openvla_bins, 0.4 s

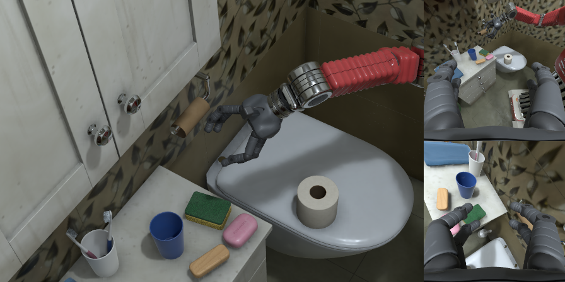R 22 3 1515, -73 49 47, -43 -87 24, 66, tips 18 -46 146, 18 36 146, -18 36 146, -18 -36 146. L 176 320 1016, -13 -43 89, 99 -15 8, 126, tips 18 74 147, 18 -74 147, -18 -74 147, -18 74 147. Camera 1614, -7 -61 -79

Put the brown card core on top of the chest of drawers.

112 120 154 178 140 108 141 128 132 128 128 128 128 128 128 128 128 128 128 128 128 128 128 128 128 255 128 128 128 128 128 128 128 128 128 128 128 128
